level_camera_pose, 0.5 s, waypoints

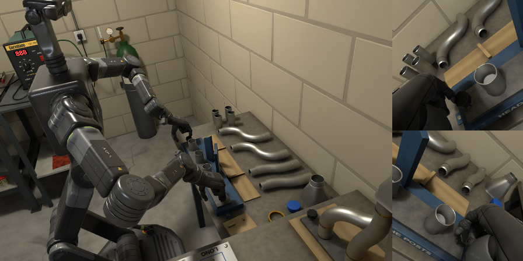R -42 811 812, 0 100 1, 95 0 31, 31, tips 15 14 124, 17 77 125, 6 43 74, -10 40 66, -21 39 60. L -174 812 1225, 0 100 0, -95 0 -32, 32, tips 15 -14 124, 14 -80 126, 7 -43 74, -10 -40 66, -22 -40 59. Base. Camera 876, -7 53 84, 99 13 0
R490703453500600501595500531031t500500500i500500500m500500500r500500500l500500500 L457703556500600500405500468032t500500500i500500500m500500500r500500500l500500500 B500500500

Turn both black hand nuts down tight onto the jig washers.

R487703444500600500595500530033i497503500 L454703548500600500405500469033t500501500i502501500r500500499 B500500499
